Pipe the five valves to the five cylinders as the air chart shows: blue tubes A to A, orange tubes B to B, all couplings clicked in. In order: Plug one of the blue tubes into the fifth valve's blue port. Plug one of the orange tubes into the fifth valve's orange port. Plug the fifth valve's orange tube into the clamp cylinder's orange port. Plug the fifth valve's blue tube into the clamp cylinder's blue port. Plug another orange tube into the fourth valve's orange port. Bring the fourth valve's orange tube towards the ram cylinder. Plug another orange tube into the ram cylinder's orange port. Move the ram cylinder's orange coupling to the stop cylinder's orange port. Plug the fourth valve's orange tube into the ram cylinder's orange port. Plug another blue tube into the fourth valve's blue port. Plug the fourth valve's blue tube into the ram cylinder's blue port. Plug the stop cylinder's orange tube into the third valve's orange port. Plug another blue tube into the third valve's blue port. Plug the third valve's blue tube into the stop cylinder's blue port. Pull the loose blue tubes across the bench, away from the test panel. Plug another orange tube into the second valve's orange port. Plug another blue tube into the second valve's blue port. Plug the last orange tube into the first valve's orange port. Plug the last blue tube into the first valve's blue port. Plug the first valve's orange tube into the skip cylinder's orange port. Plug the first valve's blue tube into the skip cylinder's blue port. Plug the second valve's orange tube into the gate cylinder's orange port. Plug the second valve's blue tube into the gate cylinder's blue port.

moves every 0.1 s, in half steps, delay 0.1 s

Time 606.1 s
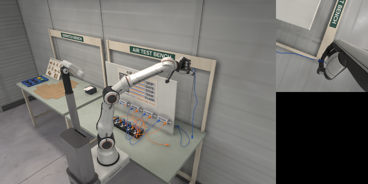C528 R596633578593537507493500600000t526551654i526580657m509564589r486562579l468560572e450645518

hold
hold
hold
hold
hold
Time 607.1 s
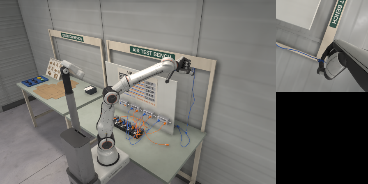C528 R596633578593537507493500600000t526551654i526580657m509564589r486562579l468560572e450645518

hold
hold
hold
hold
hold
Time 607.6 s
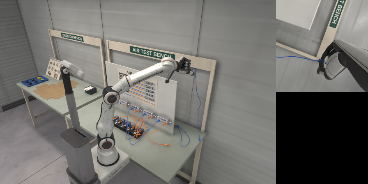C528 R596633578593537507493500600000t526551654i526580657m509564589r486562579l468560572e450645518

hold
hold
hold
hold
hold
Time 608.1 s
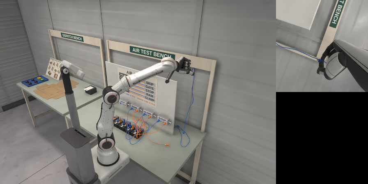C528 R596633578593537507493500600000t526551654i526580657m509564589r486562579l468560572e450645518

hold
hold
hold
hold
hold
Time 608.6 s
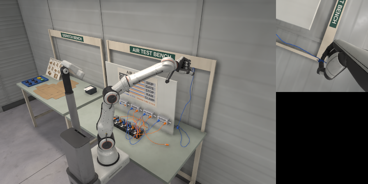C528 R596633578593537507493500600000t526551654i526580657m509564589r486562579l468560572e450645518

hold
hold
hold
hold
hold
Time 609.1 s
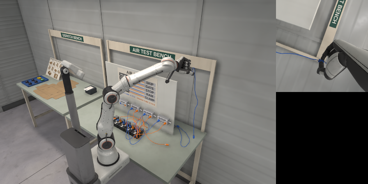C528 R596633578593537507493500600000t526551654i526580657m509564589r486562579l468560572e450645518

hold
hold
hold
hold
hold
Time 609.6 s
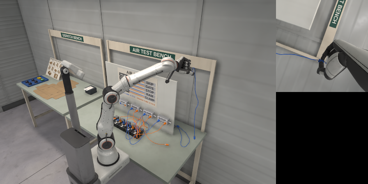C528 R596633578593537507493500600000t526551654i526580657m509564589r486562579l468560572e450645518

hold
hold
hold
hold
hold
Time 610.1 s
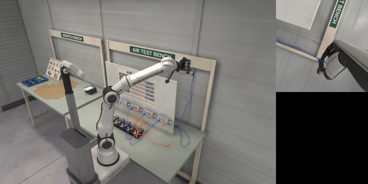C528 R596633578593537507493500600000t526551654i526580657m509564589r486562579l468560572e450645518

hold
hold
hold
hold
hold
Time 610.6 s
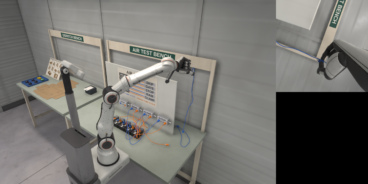C528 R596633578593537507493500600000t526551654i526580657m509564589r486562579l468560572e450645518

hold
hold
hold
hold
hold
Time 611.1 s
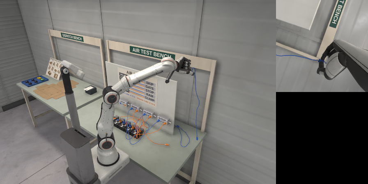C528 R596633578593537507493500600000t526551654i526580657m509564589r486562579l468560572e450645518

hold
Rt499509496i502490495
hold
hold
hold
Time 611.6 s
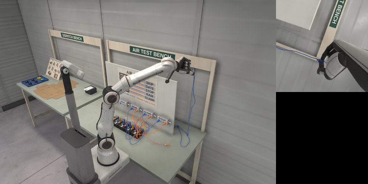C528 R596633578593537507493500600000t525551655i527580657m509564589r486562579l468560572e450645518

hold
hold
hold
hold
hold
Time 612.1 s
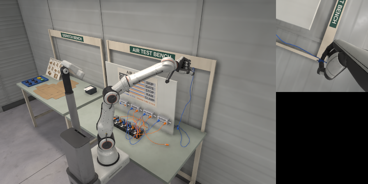C528 R596633578593537507493500600000t525551655i527580657m509564589r486562579l468560572e450645518

hold
hold
hold
hold
hold
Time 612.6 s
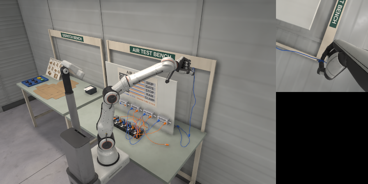C528 R596633578593537507493500600000t525551655i527580657m509564589r486562579l468560572e450645518

hold
hold
hold
hold
hold
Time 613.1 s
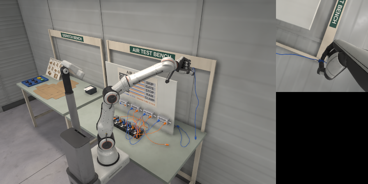C528 R596633578593537507493500600000t525551655i527580657m509564589r486562579l468560572e450645518

hold
hold
hold
hold
hold
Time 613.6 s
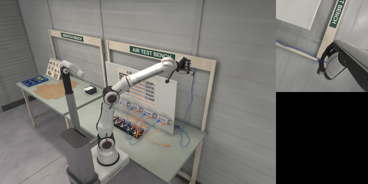C528 R596633578593537507493500600000t525551655i527580657m509564589r486562579l468560572e450645518

hold
hold
hold
hold
hold
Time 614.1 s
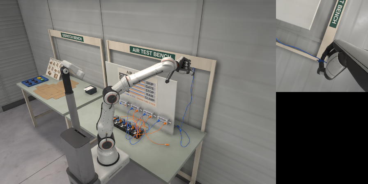C528 R596633578593537507493500600000t525551655i527580657m509564589r486562579l468560572e450645518

hold
hold
hold
Rt501510496
hold
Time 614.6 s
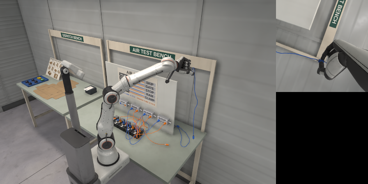C528 R596633578593537507493500600000t525551655i527580657m509564589r486562579l468560572e450645518

hold
hold
hold
hold
hold
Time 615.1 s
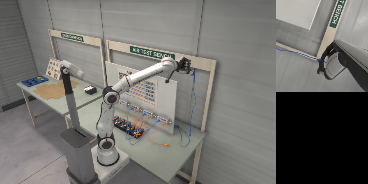C528 R596633578593537507493500600000t525551655i527579657m509564589r486562579l468560572e450645518

hold
hold
hold
hold
hold
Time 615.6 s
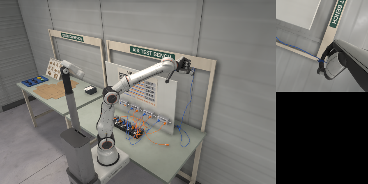C528 R596633578593537507493500600000t525551655i527579657m509564589r486562579l468560572e450645518

hold
hold
hold
hold
hold
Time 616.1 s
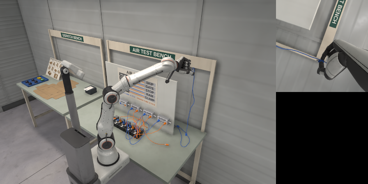C528 R596633578593537507493500600000t525551655i527579657m509564589r486562579l468560572e450645518

hold
hold
hold
hold
hold
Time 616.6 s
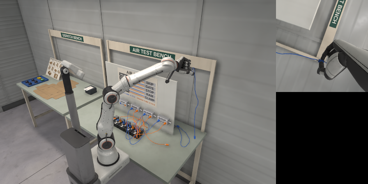C528 R596633578593537507493500600000t525551655i527579657m509564589r486562579l468560572e450645518

hold
hold
hold
hold
hold
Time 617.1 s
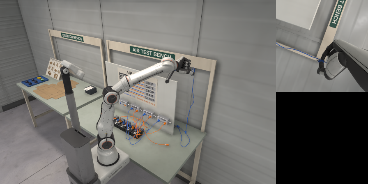C528 R596633578593537507493500600000t525551655i527579657m509564589r486562579l468560572e450645518

hold
Rt502510495i501491495
hold
hold
hold
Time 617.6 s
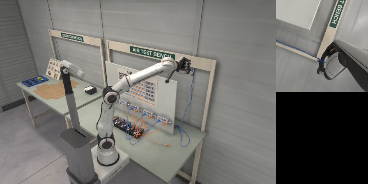C528 R596633578593537507493500600000t526551655i526580657m509564589r486562579l468560572e450645518

hold
hold
hold
hold
hold
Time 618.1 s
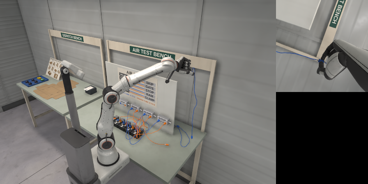C528 R596633578593537507493500600000t526551654i526580657m509564589r486562579l468560572e450645518

hold
hold
hold
hold
hold
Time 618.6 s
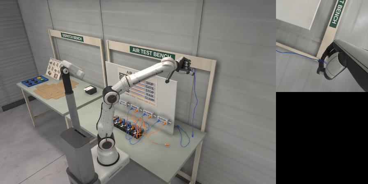C528 R596633578593537507493500600000t526551654i526580657m509564589r486562579l468560572e450645518

hold
hold
hold
hold
hold
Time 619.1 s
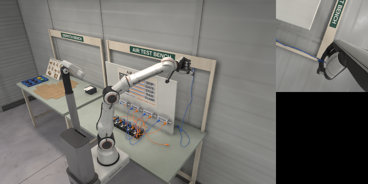C528 R596633578593537507493500600000t526551654i526580657m509564589r486562579l468560572e450645518

hold
hold
hold
hold
hold
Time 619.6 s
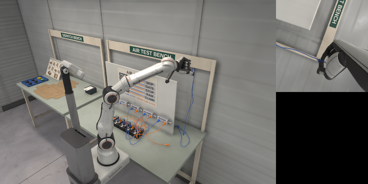C528 R596633578593537507493500600000t526551654i526580657m509564589r486562579l468560572e450645518

hold
hold
hold
hold
hold
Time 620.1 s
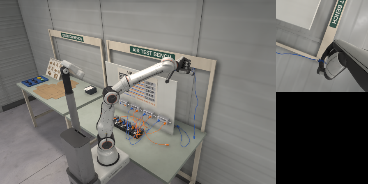C528 R596633578593537507493500600000t526551654i526580657m509564589r486562579l468560572e450645518

hold
hold
hold
hold
hold
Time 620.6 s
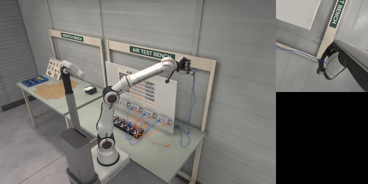C528 R596633578593537507493500600000t526551654i526580657m509564589r486562579l468560572e450645518

hold
hold
hold
hold
hold
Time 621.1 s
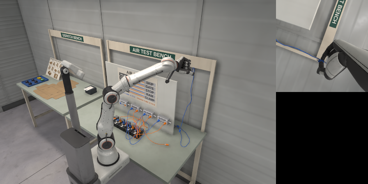C528 R596633578593537507493500600000t526551654i526580657m509564589r486562579l468560572e450645518

Rt500509496
hold
hold
hold
hold
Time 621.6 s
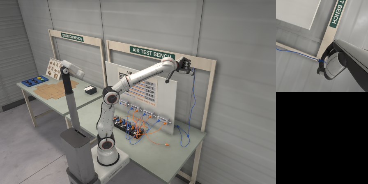C528 R596633578593537507493500600000t525551655i526579657m509564589r486562579l468560572e450645518

hold
hold
hold
hold
hold
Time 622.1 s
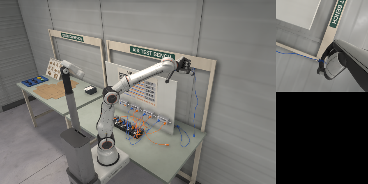C528 R596633578593537507493500600000t525551655i526579657m509564589r486562579l468560572e450645518

hold
hold
hold
hold
hold
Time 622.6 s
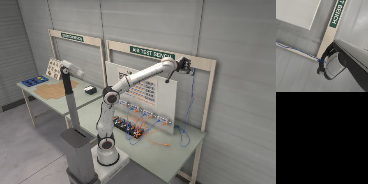C528 R596633578593537507493500600000t525551655i526579657m509564589r486562579l468560572e450645518

hold
hold
hold
hold
hold
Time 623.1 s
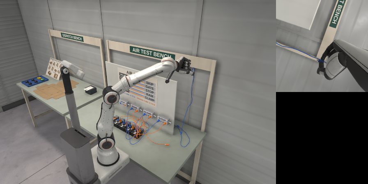C528 R596633578593537507493500600000t525551655i526579657m509564589r486562579l468560572e450645518

hold
hold
hold
hold
hold
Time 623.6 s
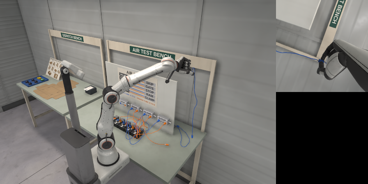C528 R596633578593537507493500600000t525551655i526579657m509564589r486562579l468560572e450645518

hold
hold
hold
hold
hold
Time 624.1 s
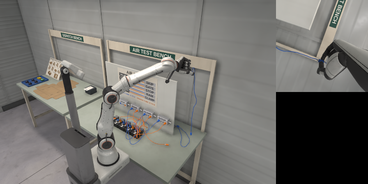C528 R596633578593537507493500600000t525551655i526579657m509564589r486562579l468560572e450645518

hold
hold
hold
hold
hold
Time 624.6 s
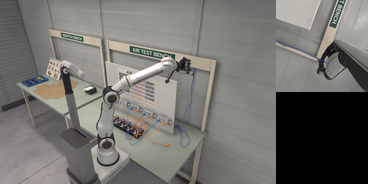C528 R596633578593537507493500600000t525551655i526579657m509564589r486562579l468560572e450645518

hold
hold
hold
hold
hold
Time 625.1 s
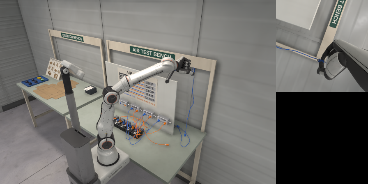C528 R596633578593537507493500600000t525551655i526579657m509564589r486562579l468560572e450645518

hold
hold
hold
hold
hold
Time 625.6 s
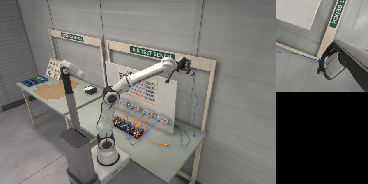C528 R596633578593537507493500600000t525551655i526579657m509564589r486562579l468560572e450645518

hold
hold
hold
hold
hold
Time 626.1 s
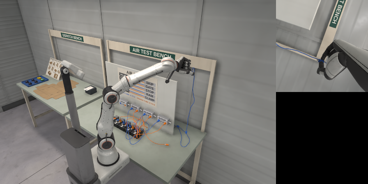C528 R596633578593537507493500600000t525551655i526579657m509564589r486562579l468560572e450645518

hold
hold
hold
hold
hold
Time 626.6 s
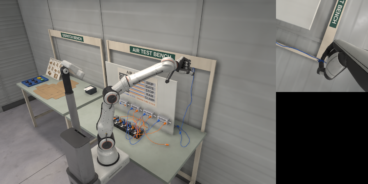C528 R596633578593537507493500600000t525551655i526579657m509564589r486562579l468560572e450645518

hold
hold
hold
hold
hold
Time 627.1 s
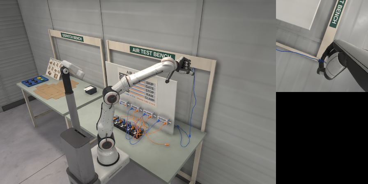C528 R596633578593537507493500600000t525551655i526579657m509564589r486562579l468560572e450645518

hold
hold
R488500487494504500500
R473502473487506502500
R457502459480510504500t499510495i502489494
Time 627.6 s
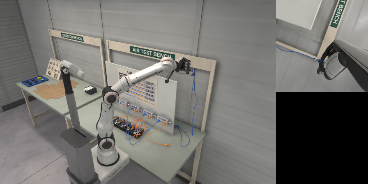C528 R595633576593538504495503600000t525551655i526579657m509564589r486562579l468560572e449645517

R446506446475514504500t500513494i503487493
R438510440472518507500t500515493i503485492
R432514434471520512500t501517492i503483490
R431516433472522513500t502519490i503482489
R427518435474526514500t502521489i504480488
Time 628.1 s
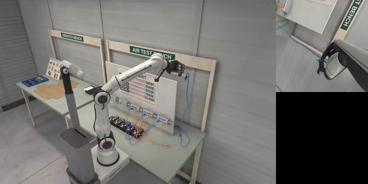C528 R580637559590540482507526596000t525551655i526579657m509564589r486562579l468560572e435643514

R423522436475528516500
R423524442478530515500
R419530449481532515500i504481488
R415534457484532515500
R412538467488532516500
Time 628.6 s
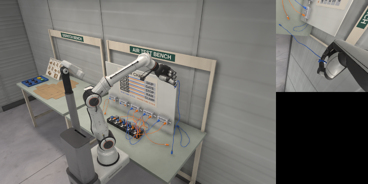C528 R558644542577543453526546585000t525551655i526579656m509564589r486562579l468560572e422644508

R410542478491534516500
R409546497492532515500
R411548512496530513500
R412548526499526510500
R416550537500522508500
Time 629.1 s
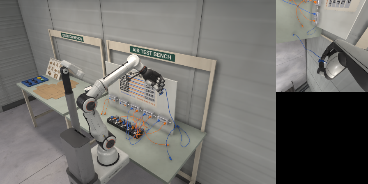C528 R532656539556547432542555572000t525551655i527579656m509564589r486562579l468560572e416646499

R418548547502518507500
R420550557503516505500
R427548561504512501500
R427548566506508500500
R430544569504502498500
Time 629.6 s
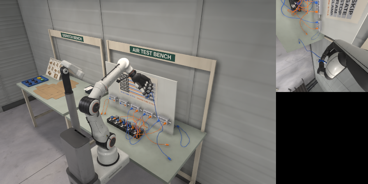C528 R511670553547549427550554568000t525551655i527579656m509564589r486562579l468560572e421647491

R432546573504500498500
R433546575504498496500
R436546574505496494500
R436548574504496493500
R438550576505496491500
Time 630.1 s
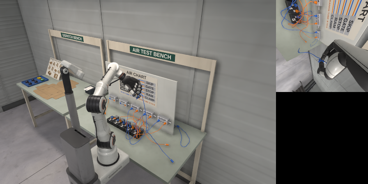C528 R493681573551549430552548571000t525551655i527579656m509564589r486562579l468560572e430646493

R439552577505494491500
R441554576505494488500
R442558574505494488500
R445560574505494488500
R445562574506492487500
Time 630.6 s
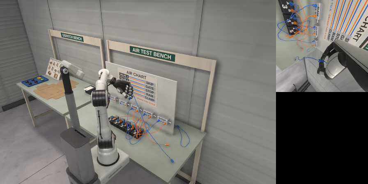C528 R477695594560545434553539575000t525551655i527579656m509564589r486562579l468560572e434644507

R447562571508492485500
R449568570508492485500
R453570568509492487500
R456572568511492488500
R458572565511492488500
